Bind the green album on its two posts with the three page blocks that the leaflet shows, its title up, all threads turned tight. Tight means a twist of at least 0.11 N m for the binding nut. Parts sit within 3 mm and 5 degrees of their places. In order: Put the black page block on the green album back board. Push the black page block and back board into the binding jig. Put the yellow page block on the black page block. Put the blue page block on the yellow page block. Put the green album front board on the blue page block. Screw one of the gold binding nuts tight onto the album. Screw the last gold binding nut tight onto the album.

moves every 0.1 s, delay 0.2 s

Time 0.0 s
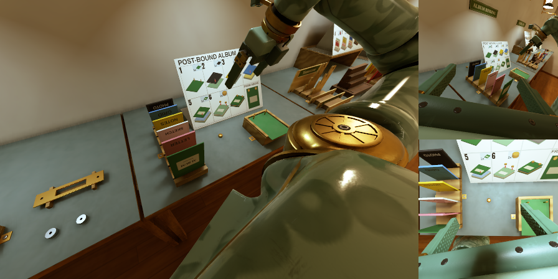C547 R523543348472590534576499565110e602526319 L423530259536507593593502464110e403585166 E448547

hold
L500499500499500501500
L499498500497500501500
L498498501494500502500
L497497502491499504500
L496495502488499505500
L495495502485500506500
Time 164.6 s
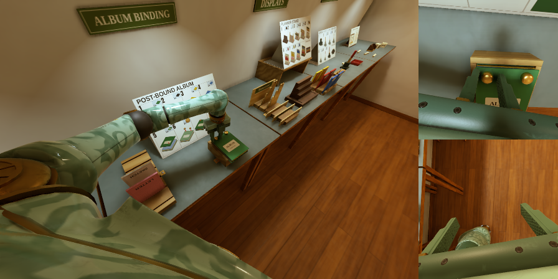C549 R628543243527590535580499441110e608508153 L507627360500600500589500546032e444571325 E526549

L499499501500445500500
L500499500500445500500
L500499500499446500500
L499499500499446500500
L499500500500445500500
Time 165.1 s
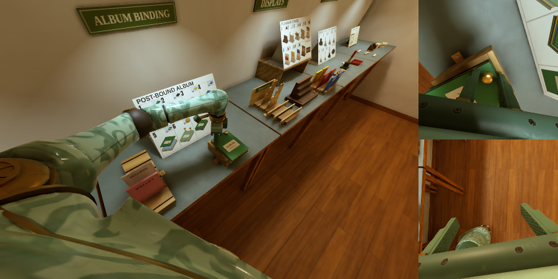C549 R628543243527590535580499441110e608508153 L507627360500600500496500600032e444570325 E526549

L500500499500445500500
L499500499499446500500
L499499500499446500500
L499499500500445500500
L499499500500445500500
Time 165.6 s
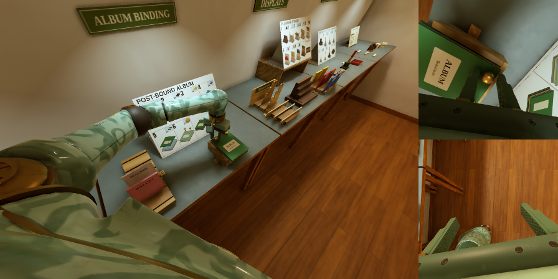C549 R628543243527590535580499441110e608508153 L506627360500600500412500548032e443568326 E526549

L500499499499446500500
L500500499499445500500
L500500500500445500500
L499499500500446500500
L500499499500449500500
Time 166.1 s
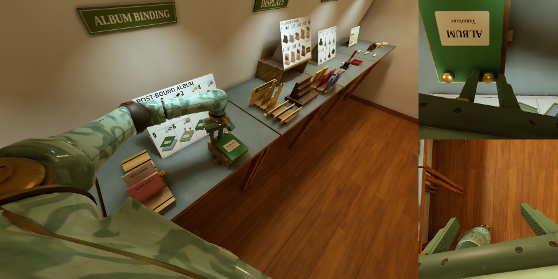C549 R628543243527590535580499441110e608508153 L506627360500600500414500449032e443565327 E526549

L500499499500468500500
hold
hold
L500500500500500500500
hold
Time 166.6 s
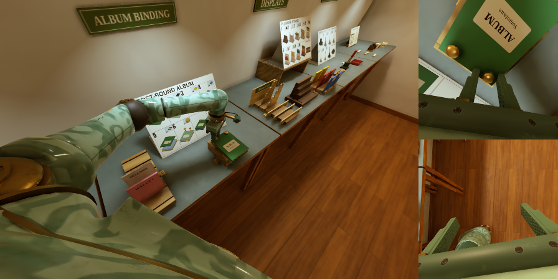C549 R628543243527590535580499441110e608508153 L506627360500600500457500410032e442563328 E526549

hold
L499499499
L498499499500500500468
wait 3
L499500499500504500500
L499500499500523500500
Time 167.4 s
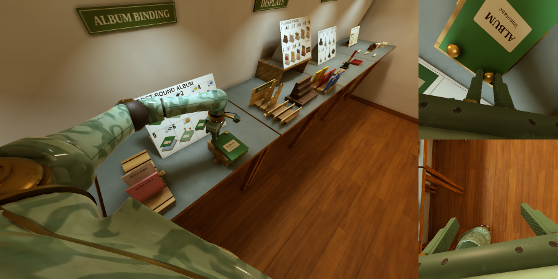C549 R628543243527590534580499441110e608508153 L506627360500600500457500410019e442563328 E526549

L499500499500544500500
L499500499500553500500
L499500499500555500500
L499500499500556500500
L499500499500556500500
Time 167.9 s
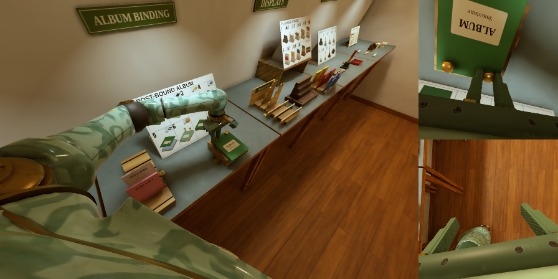C549 R628543243527590534580499441110e608508153 L506627360500600500417500444019e442565327 E526549

L499500499500555500500
L498501499500555500500
L498501499500556500500
L498501500501555501500
L498501500501555501500
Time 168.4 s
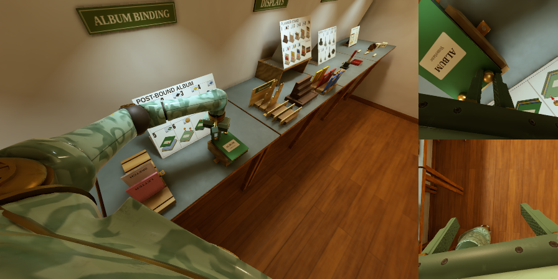C549 R628543243527590535580499441110e608508153 L506627360501600500409501542019e442567326 E526549

L498500500500555500500
L498500500500555500500
L498501500501556500500
L498501500501556500500
L498501500501555501500
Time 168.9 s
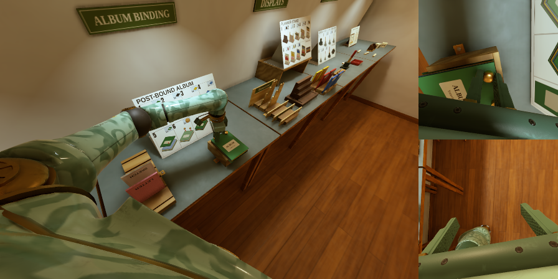C549 R628543243527590535580499441110e608508153 L507627360501600500489500599019e443569326 E526549

L498501500501555501500
L498501500501555500500
L498501500501555500500
L499501500501555500500
L499501500500555500500
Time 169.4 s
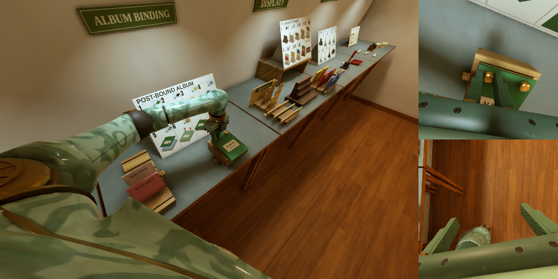C549 R628543243527590535580499441110e608508153 L507627360500600500580500560019e444571325 E526549

L499501500500555500500
L499501500501555499500
L499501500501555499500
L499501500500555500500
L499501500500555500500
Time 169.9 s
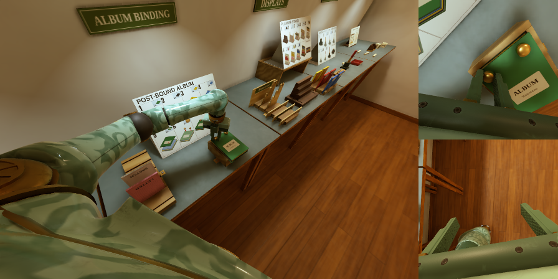C549 R628543243527590535580499441110e608508153 L506627360500600500592500462019e444572324 E526549

L500501499500554500500
L500501499500550500513
L500501499500531500500
L500500500500506500500
L500499500500478500500
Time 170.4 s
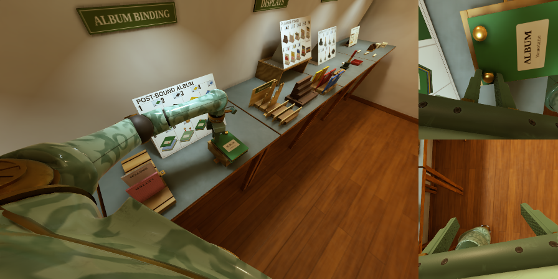C549 R628543243527590535580499441110e608508153 L506627360500600500526500403023e444574323 E526549

L500499500500456500500
L500500499500447500500
L500500499500445500500
L500499500500445500500
L500499500500446500500
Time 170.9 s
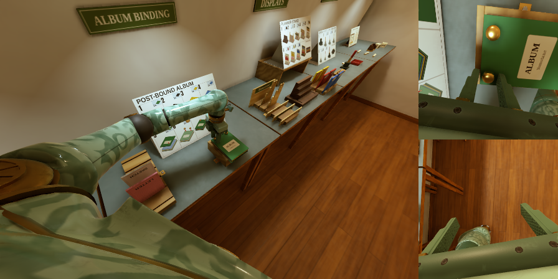C549 R628543243527590535580499441110e608508153 L506627360500600500559500419032e444573324 E526549

L500499500499446500500
L500499500499445500500e501500500
L500500501500445500500
L500500500500446500500
L500499500500446500500
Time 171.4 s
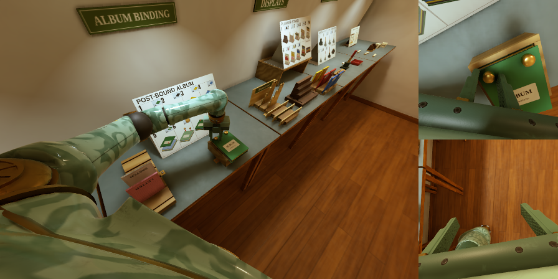C549 R628543243527590535580499441110e608508153 L506627360500600500600500498032e444572324 E526549

L500499500499446501500
L500499500499446500500
L500499501500445500500
L499500500500445500500
L499500500499445500500
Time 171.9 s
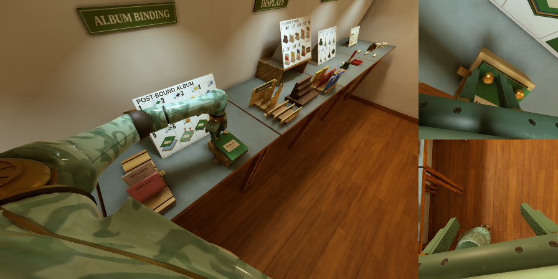C549 R628543243527590535580499441110e608508153 L506627360500600500545500589032e443570325 E526549

L500499500499446500500
L500499500499446500500
L499499500500446500500
L498500500500445501500
L499500500499445500500
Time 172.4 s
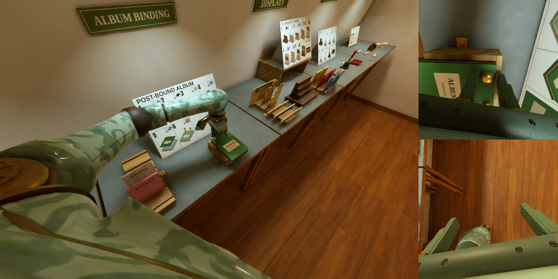C549 R628543243527590535580499441110e608508153 L506627360500600500446500584032e443568326 E526549

L500499500499446500500
L499499499500446500500
L500499499500445500500
L500500499500445500500
L500499499500446500500
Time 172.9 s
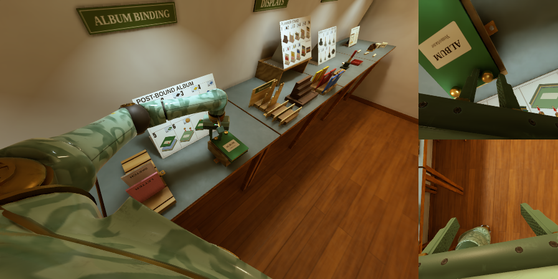C549 R628543243527590535580499441110e608508153 L506627360500600500400500498032e442566327 E526549

L500499499500446500500
L500499500499449500500
L499500500499468500500
hold
hold
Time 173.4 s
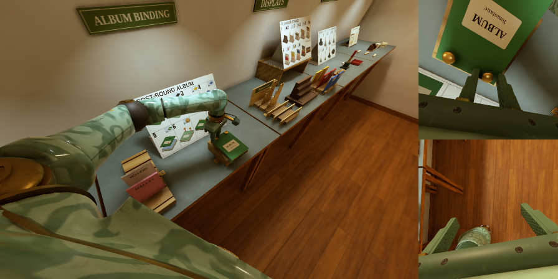C549 R628543243527590535580499441110e608508153 L506627360500600500449500414032e442564328 E526549

hold
L500499499501500500468
hold
L500500500
hold
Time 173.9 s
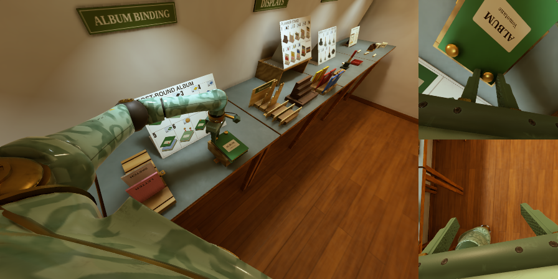C549 R628543243527590535580499441110e608508153 L506627360500600501458501409019e442563328 E526549

L499500499500513500500
L499500499500534500500
L499500499500549500500
L499500499500555500500
L499500499500556500500
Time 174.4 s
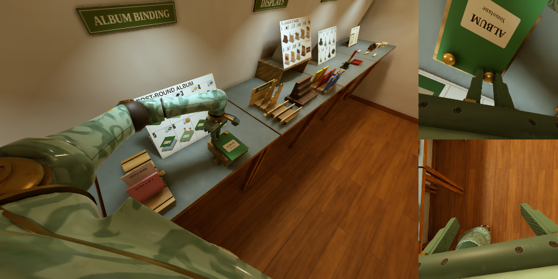C549 R628543243527590534580499441110e608508153 L506627360500600500431500428019e442564327 E526549

L499500499500555500500
L499500499500555500500
L498500499500556501500
L498500499500556501500
L498500499500555500500
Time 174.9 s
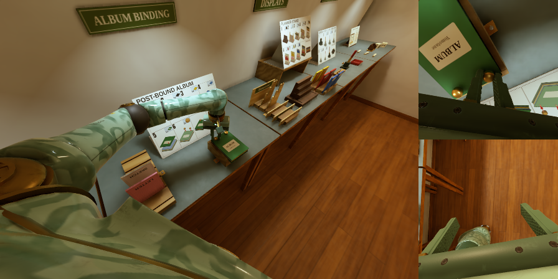C549 R628543243527590534580499441110e608508153 L506627360501600500401501512019e442566327 E526549

L498500499500555500500
L498501500501555500500
L498500500501555500500
L498500500501555501500
L498501500501555501500
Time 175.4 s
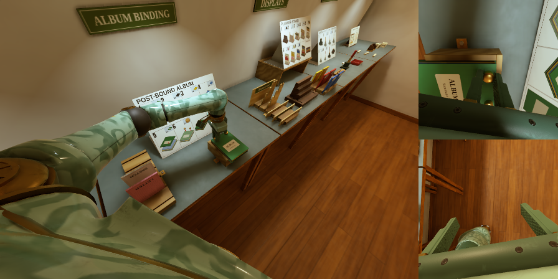C549 R628543243527590535580499441110e608508153 L507627360501600500468500595019e443568326 E526549

L498501500501555500500
L499501500501555500500
L499501500500555500500
L499501500500555500500
L499501499501555500500
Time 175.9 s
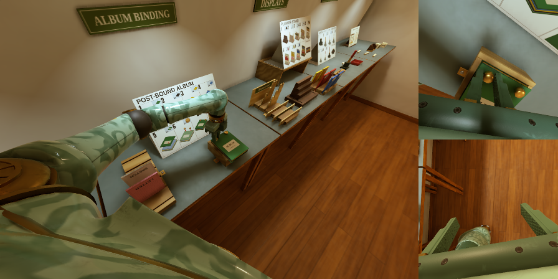C549 R628543243527590535580499441110e608508153 L507627360500600500565500576019e443570325 E526549

L499501499501555500500
L499501499501555500500
L499501499500554500500
L499501499500554500500
L499501499500554500500
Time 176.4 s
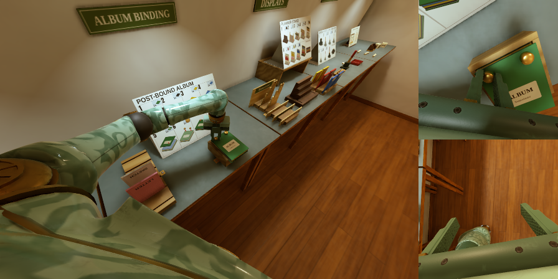C549 R628543243527590535580499441110e608508153 L506627360500600500599500483019e444572324 E526549

L499501499500555500500
L499501499500555500500
L499501499500554500500
L499501499500541500513
L499501499500519500500
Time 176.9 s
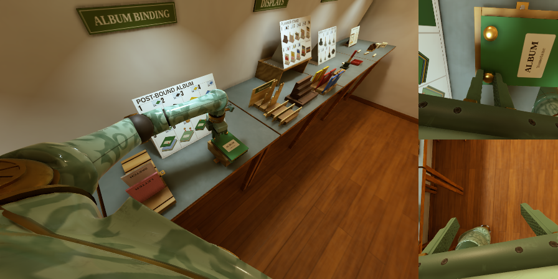C549 R628543243527590535580499441110e608508153 L506627360500600500537500407019e444573323 E526549

L500500499500492499500
L500499499500465500500
L500499500500450500500
L501499500500446500500
L500499500499446500500
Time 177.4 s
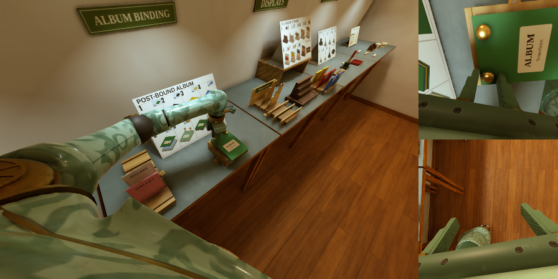C549 R628543243527590535580499441110e608508153 L506627360500600500543500410032e444573323 E526549

L500499500499446500500
L500500500500446500500e501500500
L500500500500446500500
L500500500499446500500
L500499500499445500500
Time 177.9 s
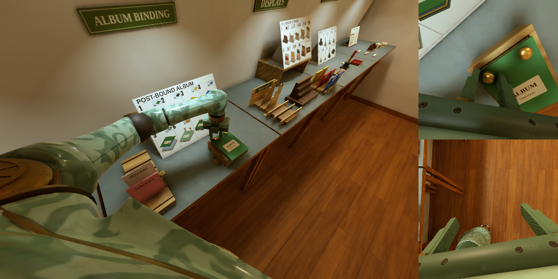C549 R628543243527590535580499441110e608508153 L506628360500600500599500489032e444572324 E526549

L500499500500445501500
L500499500500446501500
L500499500500446500500
L499499501500446500500
L499500500499446500500
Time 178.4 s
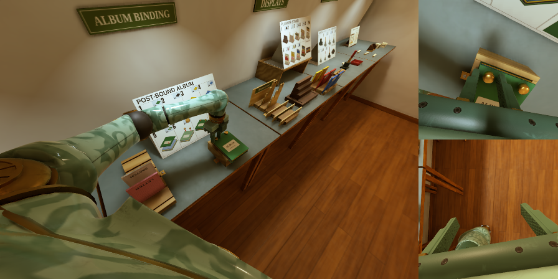C549 R628543243527590535580499441110e608508153 L506627360500600500561500579032e444571325 E526549

L500500500499446500500
L500499500500446500500
L500499500500446500500
L499499500499445500500
L499500500499445500500
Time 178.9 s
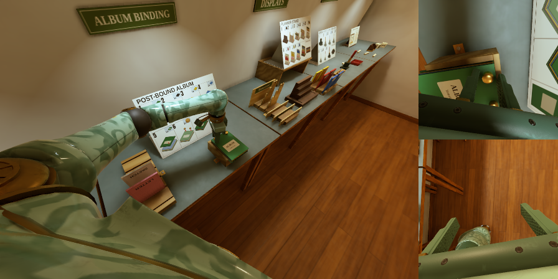C549 R628543243527590535580499441110e608508153 L506627360500600501464499593032e443569326 E526549

L499500500500446500500
L499499500500446500500
L499499499500446500500
L500499499499446500500
L500500499499446500500
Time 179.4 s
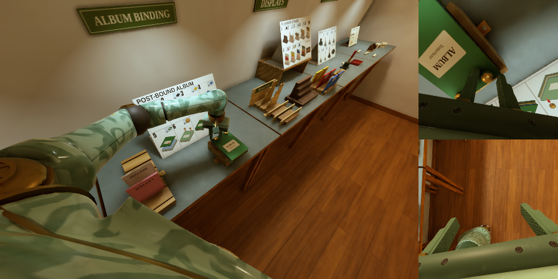C549 R628543243527590535580499441110e608508153 L506627361500600500402500518032e442567326 E526549

L500500500500446500500
L499499500500446500500
L500499499500446500500
L500499499500458500500
L500499499500480500500
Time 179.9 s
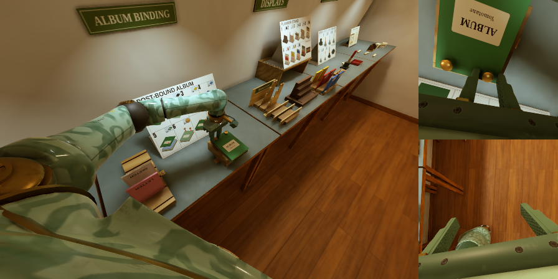C549 R628543243527590535580499441110e608508153 L506627360500600500433500425032e442564327 E526549

hold
L500500500
L500500500500500500500
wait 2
L500499500500500500468
hold
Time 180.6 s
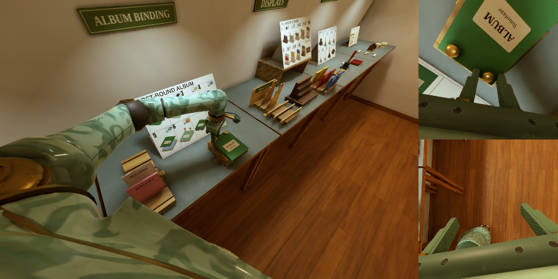C549 R628543243527590535580499441110e608508153 L506627360500600500457500410032e442564328 E526549

hold
L499500499
L499500499500512500500
L499500499500534500500
L499500499500550500500
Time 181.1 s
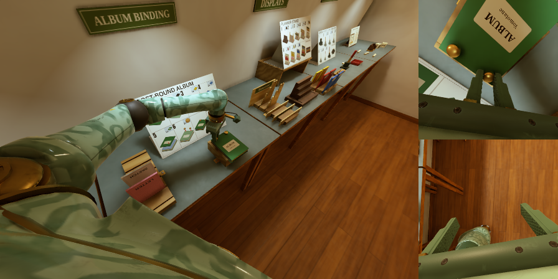C549 R628543243527590535580499441110e608508153 L506627360500600500455500411019e442563328 E526549

L499500499500555500500
L499500499500555500500
L499500499500555500500
L499501499500555500500
L499501499500555500500
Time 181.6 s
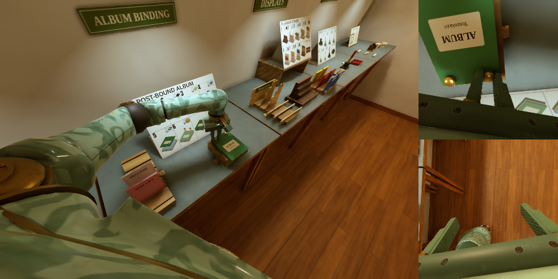C549 R628543243527590534580499441110e608508153 L506627361500600500402500481019e442565327 E526549

L498500499500555500500
L498501499500555500500
L498501499500555500500
L498501499501555501500
L498501500501555501500
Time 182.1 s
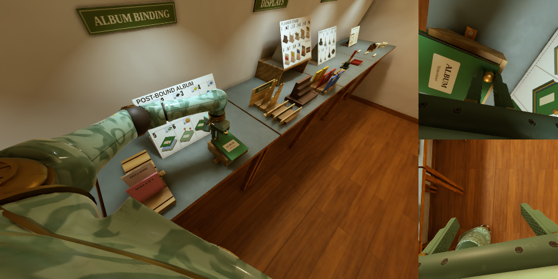C549 R628544243527590535580499441110e608508153 L506627360501600500433500574019e442567326 E526549

L498501500500555500500
L498501500500554500500
L498501500501555501500
L498501500501555500500
L499501500501555500500
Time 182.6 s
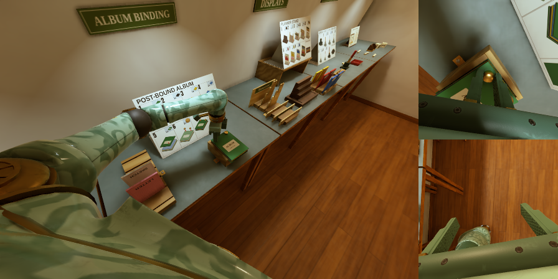C549 R628544243527590535580499441110e608508153 L507627360500600500528500596019e443569325 E526549

L499501500501555500500
L499501500501554500500
L499501499501554500500
L499501499500555500500
L499501499500555500500
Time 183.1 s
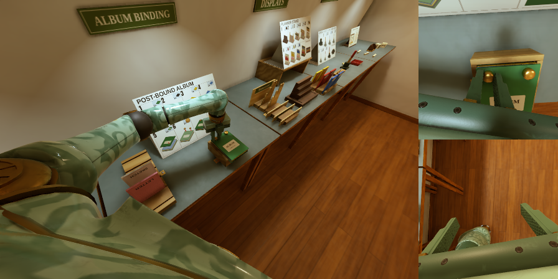C549 R628543243527590535580499441110e608508153 L506627360500600500597500526019e444571325 E526549

L499501499500554500500
L499501499500554500500
L499501499500554500500
L499501499500554500500
L499501499500555499500
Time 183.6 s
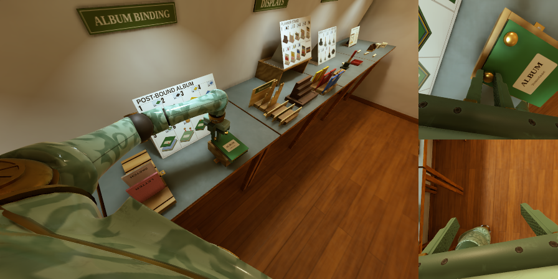C549 R628543243527590535580499441110e608508153 L506627360500600500572500431019e444572324 E526549

L499501499500542499513
hold
L499501498500491500500
L500500499500465500500
L501499500500449501500
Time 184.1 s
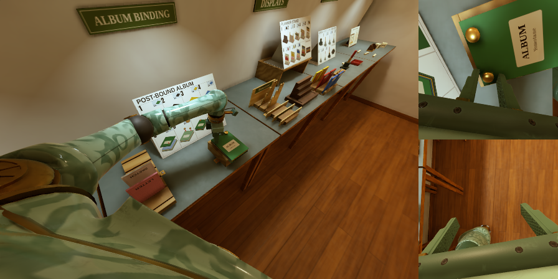C549 R628543243527590535580499441110e608508153 L506628360500600500515500401032e444574323 E526549

L500499500499445501500
L500499500499445500500e500501500
L500499500500445500500
L501499500500444500500
L500499500500444500500
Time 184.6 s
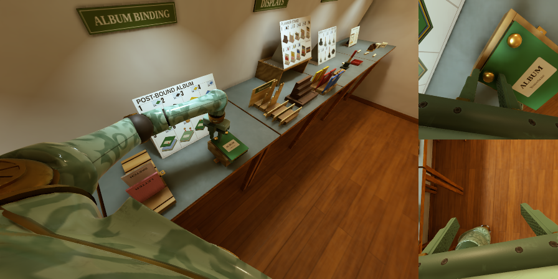C549 R628543243527590535580499441110e608507153 L506627360500600500589500454032e444573324 E526549

L500500500500445500500
L500500500500445500500
L500499501499444500500
L500499501499444500500
L500499500499445501500
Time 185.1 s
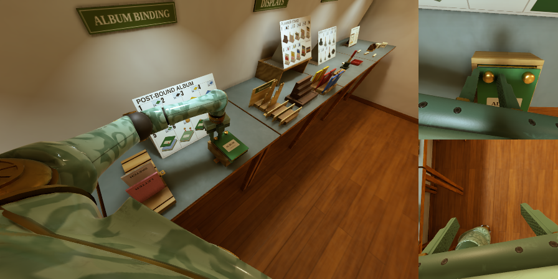C549 R628543243527590535580499441110e608508153 L506627360500600500584499554032e443572324 E526549

L499499500500445500500
L499500500500445500500
L499500500499445500500
L500499500499457500500
L500499500500479500500
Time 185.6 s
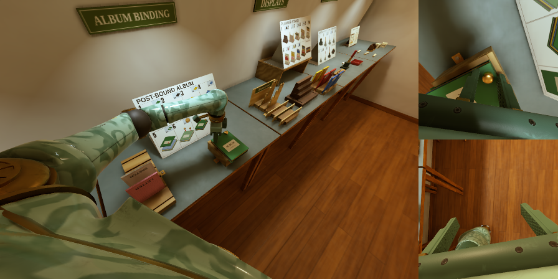C549 R628543243527590535580499441110e608508153 L506627360500600500496500600032e443569325 E526549

hold
hold
L500500500
L501500500500500500468
hold
hold
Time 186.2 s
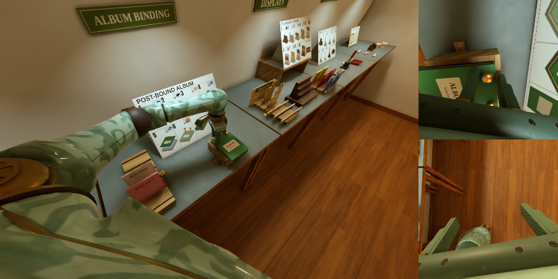C549 R628543243527590535580499441110e608508153 L506627361500600500467500594032e443569326 E526549

hold
L500499500500504500500
L500499500500523500500
L500499499500544500500
L500500499500554500500
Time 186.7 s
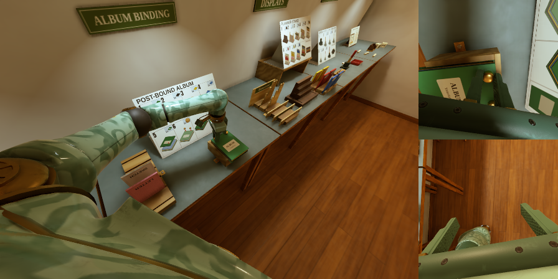C549 R628543243527590535580499441110e608508153 L507627360500600500469500595019e443569326 E526549

L500500499500555500500
L500500499501555500500
L500500499501555499500
L500500499500556499500
L500500499500556500500
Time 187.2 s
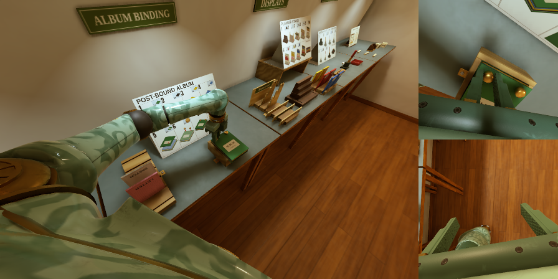C549 R628543243527590535580499441110e608508153 L507627360500600500567500574019e444570325 E526549

L500500499501555500500
L499500499501555500500
L499500499500556500500
L499500499500556500500
L499500499500555499500
